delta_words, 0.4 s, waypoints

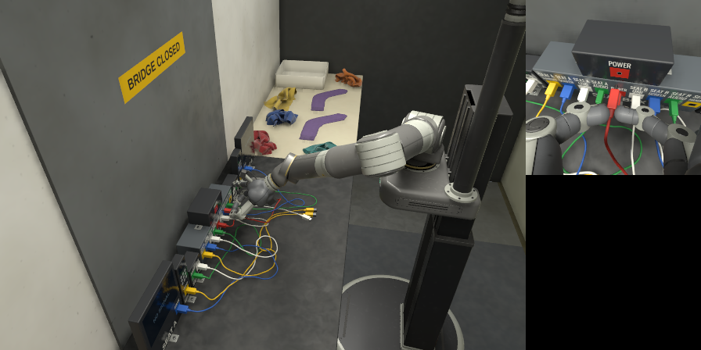R -138 925 1092, -76 64 3, 9 7 99, 5, tips 0 -17 159, 30 124 157, 0 12 161, -30 123 158. Camera 1047, -2 58 82, 100 3 0

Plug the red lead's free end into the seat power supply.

R left 7 up 1 away 2 cw 1 close 5t500510494i500502498m500485491r500502499
